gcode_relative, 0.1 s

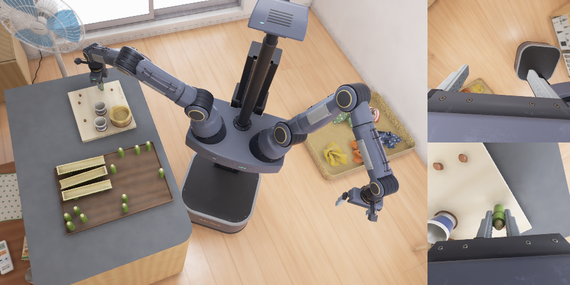R -41 -730 65, 0 0 -100, -98 -21 0, 21. L 306 497 275, 0 0 -100, 0 -100 0, 110. Camera 938 -37 1509, -51 -4 -86, -27 95 12

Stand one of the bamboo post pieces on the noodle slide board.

T1 G91 G1 X-0.1 Y0.2 Z-2.1 A0.0 B0.0 C0.0 S0.0
